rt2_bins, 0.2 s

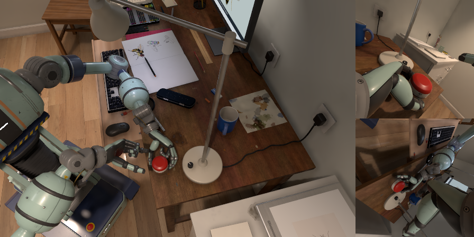R 532 161 928, 89 35 -31, -46 76 -46, 61, tips 15 -5 124, 15 98 126, 6 44 74, -10 40 66. L 549 226 773, 31 -79 -53, -93 -36 -1, 56, tips 16 -12 124, 23 -82 125, 6 -82 125, -10 -42 56. Camera 801 -79 1691, -28 48 -83, 86 51 1

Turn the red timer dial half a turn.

0 128 136 115 121 169 141 93 128 128 128 128 128 128 128 128 128 128 128 128 128 128 128 128 128 128 146 128 128 128 128 128 128 128 128 128 128 128 128
